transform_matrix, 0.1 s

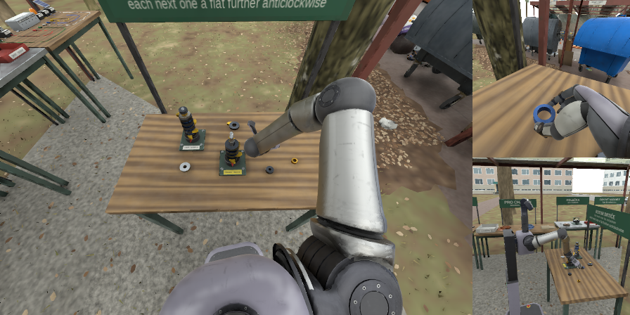R 546 -247 72, 67 -8 -74, -12 -99 0, 21, tips 13 15 104, 13 62 106, 5 37 58, -8 34 51. Base. Head -11 57. Camera 121 -15 627, 54 -10 -84, -19 -98 0
matrix: 0.735 -0.116 0.668 0.546 -0.089 -0.993 -0.075 -0.247 0.673 -0.004 -0.740 0.072; gripper: 0.021; thumb: 0.013 0.015 0.104; index: 0.013 0.062 0.106; middle: 0.005 0.037 0.058; ring: -0.008 0.034 0.051
base: 0.000 0.000 0.000
head: -0.192 0.988

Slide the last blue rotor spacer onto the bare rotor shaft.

matrix: 0.740 -0.075 0.669 0.539 -0.053 -0.997 -0.054 -0.214 0.671 0.004 -0.741 0.137; gripper: 0.007; thumb: 0.013 0.021 0.104; index: 0.013 0.056 0.105
head: -0.194 0.986
